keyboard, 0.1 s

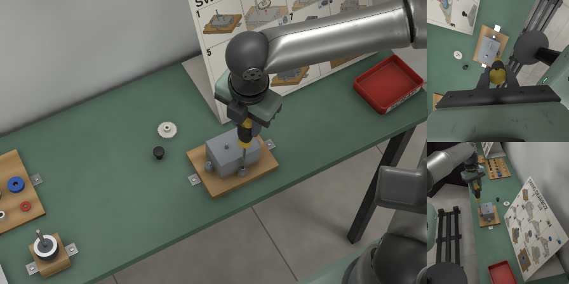R 75 1116 690, 3 100 5, 83 0 -56, 31. Camera 1331, 1 86 50, 100 -1 0

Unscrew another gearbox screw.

> d1 r5 e2 x10
